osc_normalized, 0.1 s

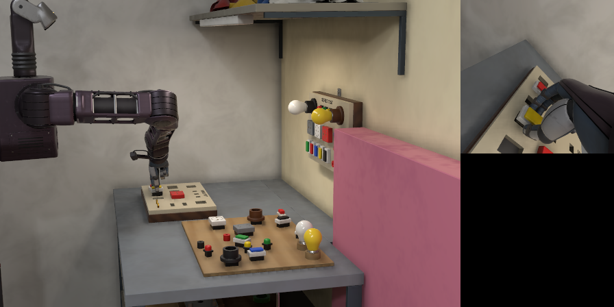R 457 125 64, 7 -2 -100, 21 98 -1, 20, tips 13 22 105, 20 54 106, 6 54 105, -8 36 47, -18 35 43. Base. Camera -125 -1904 564, 38 91 -18, 92 -39 -2

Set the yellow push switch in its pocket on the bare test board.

[-0.005, -0.001, -0.002, 0.000, 0.000, 0.000, 0.88, 0.000, 0.000, 0.000, 0.000, 0.000, 0.000, 0.000, 0.000, 0.000, 0.000, 0.000, 0.000, 0.000, 0.000, 0.000, 0.000, 0.000, 0.000]
